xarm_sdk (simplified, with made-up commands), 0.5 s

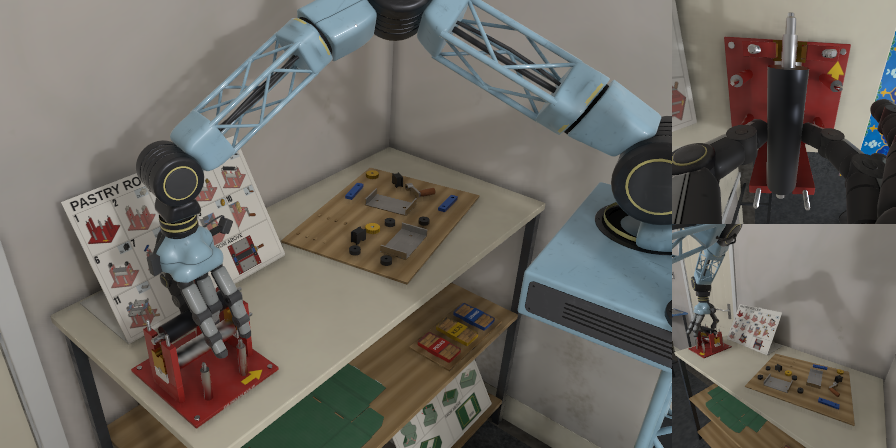R 659 460 988, 0 -2 -100, -99 10 0, 27, tips 0 -26 175, 30 94 176, 0 24 177, -30 106 171. Camera -66 1014 1707, 51 -68 -52, -80 -60 -1
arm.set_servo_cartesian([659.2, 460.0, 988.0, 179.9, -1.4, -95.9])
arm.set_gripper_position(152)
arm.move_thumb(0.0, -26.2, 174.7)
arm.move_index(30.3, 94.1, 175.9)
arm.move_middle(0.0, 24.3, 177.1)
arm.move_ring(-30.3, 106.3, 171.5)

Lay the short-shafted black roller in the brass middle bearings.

arm.set_servo_cartesian([658.7, 460.1, 973.2, 179.9, -1.4, -95.9])
arm.set_gripper_position(69)
arm.move_thumb(0.0, 7.8, 158.1)
arm.move_index(30.3, 94.1, 175.8)
arm.move_middle(0.0, -26.6, 146.6)
arm.move_ring(-30.3, 108.3, 170.4)
